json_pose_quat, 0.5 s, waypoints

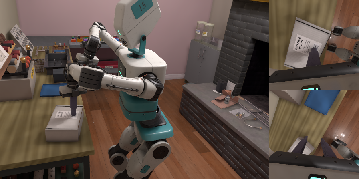R 369 -166 1011, 34 -5 -94, -88 -37 -30, 60. L 410 40 905, 4 0 -100, -93 -36 -3, 0. Base. Camera 378 1107 1559, -25 -87 -43, -97 24 7
{"right": {"position": [0.369, -0.166, 1.011], "rotation": [0.076, -0.812, 0.557, -0.157], "gripper": 0.060}, "left": {"position": [0.410, 0.040, 0.905], "rotation": [0.008, -0.825, 0.565, -0.016], "gripper": 0.000}, "base": [0.000, 0.000, 0.000]}

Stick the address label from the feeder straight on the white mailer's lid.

{"right": {"position": [0.371, -0.166, 1.011]}, "left": {"position": [0.412, 0.046, 0.922], "rotation": [-0.005, -0.840, 0.543, -0.013], "gripper": 0.040}}
